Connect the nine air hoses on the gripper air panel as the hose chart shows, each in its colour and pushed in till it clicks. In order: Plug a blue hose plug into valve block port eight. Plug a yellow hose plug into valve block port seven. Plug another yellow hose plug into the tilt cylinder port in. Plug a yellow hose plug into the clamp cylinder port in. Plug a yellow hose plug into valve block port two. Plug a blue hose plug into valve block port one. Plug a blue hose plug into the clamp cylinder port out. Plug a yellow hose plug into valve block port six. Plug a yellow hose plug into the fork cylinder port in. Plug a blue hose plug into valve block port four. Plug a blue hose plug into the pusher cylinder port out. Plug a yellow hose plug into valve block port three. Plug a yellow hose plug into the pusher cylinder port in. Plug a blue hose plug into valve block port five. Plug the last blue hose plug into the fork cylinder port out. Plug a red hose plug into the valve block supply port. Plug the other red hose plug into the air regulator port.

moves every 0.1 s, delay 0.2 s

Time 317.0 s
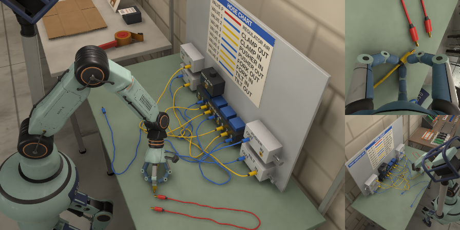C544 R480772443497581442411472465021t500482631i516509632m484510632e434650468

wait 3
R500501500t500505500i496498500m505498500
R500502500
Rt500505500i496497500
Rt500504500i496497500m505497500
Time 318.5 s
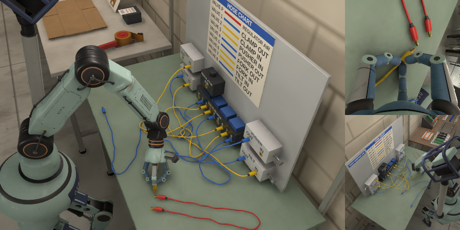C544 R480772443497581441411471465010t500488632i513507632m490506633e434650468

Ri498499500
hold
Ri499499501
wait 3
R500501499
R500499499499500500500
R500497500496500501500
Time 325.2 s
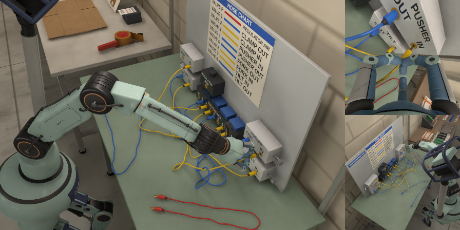C544 R565734444569568523560463429002t500490633i506503630m492506634e443659446

R503501501
R504503499500501500500
R504503499
R503504499
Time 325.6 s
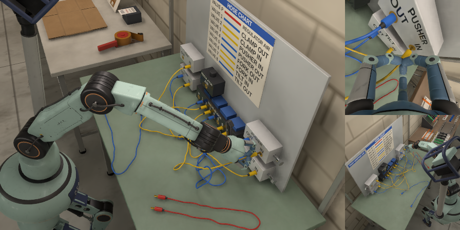C544 R566734445569568523560463429002t500490633i506503630m492506634e443659447

R504503499
R505503500t500506496i497499498m508494493
R505501501i496498498
R505500503t500507496m509493493
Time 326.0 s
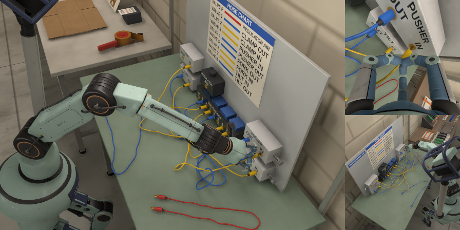C544 R567735444569568523559463428002t500490633i506503630m492506634e445661447

R501501500
hold
hold
hold
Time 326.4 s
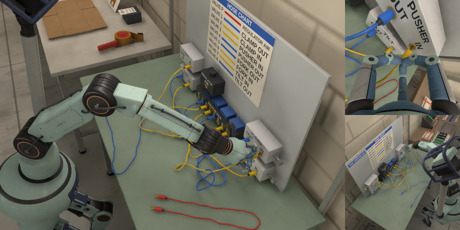C544 R568735444570568523559463428002t500490633i505503630m492506634e445661446

hold
hold
R501501500
R500501500t500508494i494497496m511492491
R498500499t500509494m512492490
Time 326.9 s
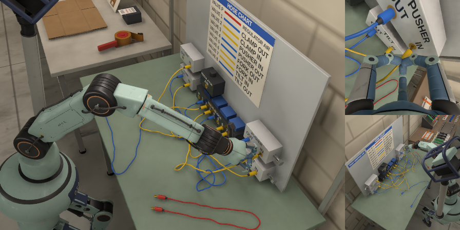C544 R568735444570568523559463428002t500490633i505503630m492506634e445661446

R496499498t500508495i495498497m510493492
R494499498t500507496i496498498m509494493
R494499498m509493493
R496499499
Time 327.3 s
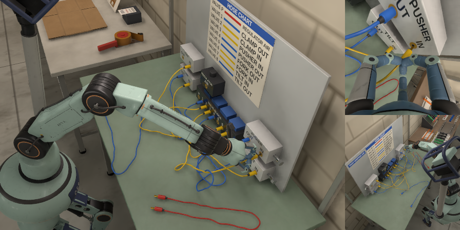C544 R567736444570568523559463428001t500490633i505503630m492506634e444660446

R497500499
hold
hold
hold
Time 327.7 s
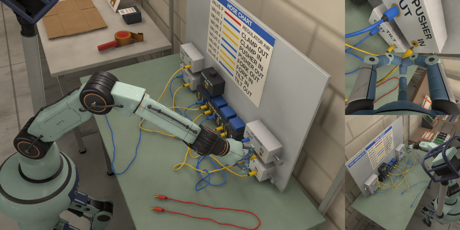C544 R565735443570568523559463428001t500490634i505503630m492506634e443659446

R500499501
R500497503500499500500t500506496i497498498
R501496504500498500500m508493493
R501496504m508494494
R501496504500499500500
R501498503
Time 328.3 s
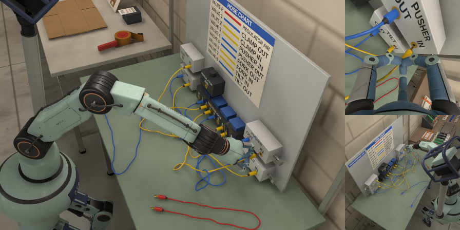C544 R565734444569568523560463429001t500490634i505503630m492506634e443659446

R503501501
R504503499i497499499
R504503499
R504503499
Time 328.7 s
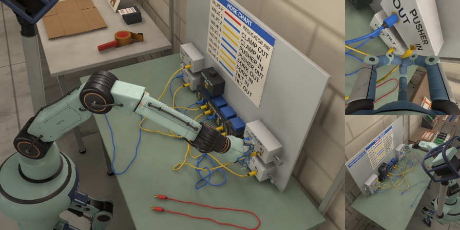C544 R565733445569568524561463430001t500490634i505503630m492506634e443659447

R504503499
R504503499
R504502500
R504500502501500499500t500507495i496498497m509493492
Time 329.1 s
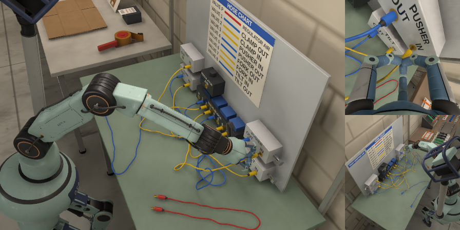C544 R567735444569568524561463430001t500491634i505503630m492506634e445661446

R505499503i495497497m510492492
hold
R501501500
hold
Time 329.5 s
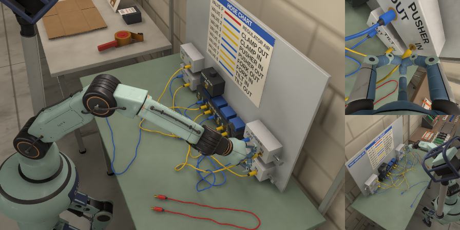C544 R567735444569568525561463429002t500490633i505503630m492506634e445661446

hold
hold
hold
hold
